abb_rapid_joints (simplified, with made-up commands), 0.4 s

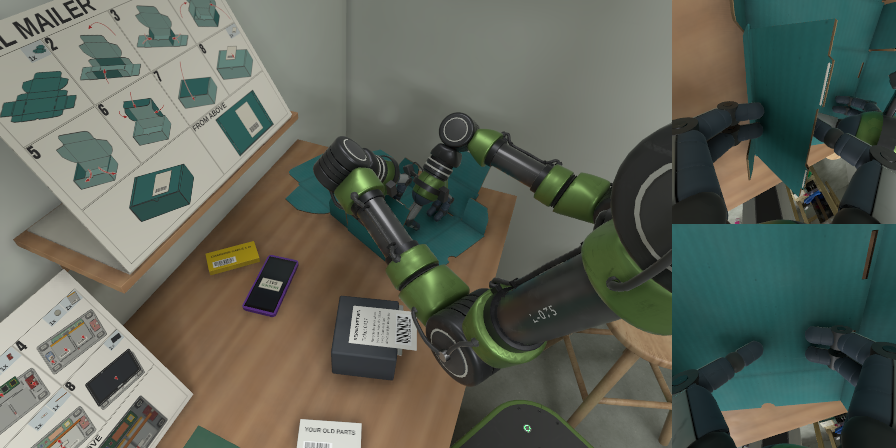R joints -12 17 80 38 -91 101, 558 -57 5, 1 -3 -100, 6 -100 3, 41, tips 0 -30 129, 12 29 130, -12 29 131. L joints -4 15 93 55 -92 106, 573 60 95, 8 -27 -96, 4 -96 28, 41, tips 0 30 130, 12 -28 130, -12 -28 130. Torso joints 578. Camera 62 541 740, 59 -41 -70, -58 -82 -1
T_ROB_R: MoveAbsJ [-11.7,17.1,80.4,37.8,-90.6,101.0], v10, fine, tool0;
T_ROB_R: g_MoveTo 41.1;
T_ROB_R: Set_thumb [0.0,-29.6,129.3];
T_ROB_R: Set_index [11.5,28.5,130.3];
T_ROB_R: Set_middle [-11.5,28.6,130.6];
T_ROB_L: MoveAbsJ [-3.8,15.4,92.7,55.1,-92.4,105.7], v10, fine, tool0;
T_ROB_L: g_MoveTo 41.2;
T_ROB_L: Set_thumb [0.0,30.3,129.7];
T_ROB_L: Set_index [11.5,-27.6,130.4];
T_ROB_L: Set_middle [-11.5,-28.3,130.5];
Set_torso [577.7];

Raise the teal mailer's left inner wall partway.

T_ROB_R: MoveAbsJ [-12.1,17.2,79.2,36.7,-89.7,100.9], v20, fine, tool0;
T_ROB_R: g_MoveTo 48.8;
T_ROB_R: Set_thumb [0.0,-36.7,133.3];
T_ROB_R: Set_index [11.5,27.9,130.2];
T_ROB_R: Set_middle [-11.5,29.3,130.5];
T_ROB_L: MoveAbsJ [-4.3,15.7,92.1,55.7,-91.8,105.8], v20, fine, tool0;
T_ROB_L: g_MoveTo 41.0;
T_ROB_L: Set_thumb [0.0,30.4,129.4];
T_ROB_L: Set_index [11.5,-26.8,130.8];
T_ROB_L: Set_middle [-11.5,-29.3,130.4];
